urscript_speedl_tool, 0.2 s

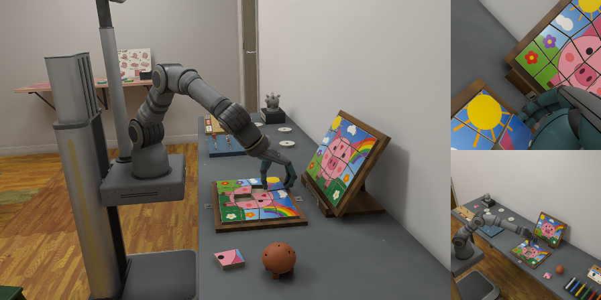R 117 396 826, 0 100 1, 100 0 1, 40, tips 13 9 105, 21 60 105, 6 62 106. Base. Camera 420, -2 33 94, 100 5 0

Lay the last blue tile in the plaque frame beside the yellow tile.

speedl(in_tool([0.000, -0.001, -0.011, 0.00, 0.00, 0.00]), a=5)
rq_move(121)
set_thumb([0.001, -0.011, 0.001])
set_index([0.001, 0.014, 0.001])
set_middle([0.000, 0.015, 0.002])
set_base([0.000, 0.000, 0.00])
